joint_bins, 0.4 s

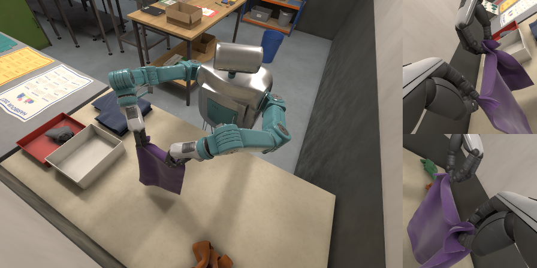R joints 119 19 -61 54 94 -77 -15, 683 -80 1112, 12 16 -98, 59 78 20, 3, tips 18 41 122, 21 58 124, 4 59 124. L joints 122 18 -68 49 104 -75 -23, 683 76 1115, 11 -18 -98, -52 82 -22, 0, tips 12 -43 122, 21 -57 125, 4 -52 123. Torso joints 156. Base. Camera 923 282 1684, -55 -29 -79, -54 84 7

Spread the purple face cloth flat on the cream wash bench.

126 132 133 118 136 116 104 0 128 128 128 128 128 128 128 128 128 129 120 130 129 125 135 136 0 128 128 128 128 128 128 128 128 128 128 128 128 128
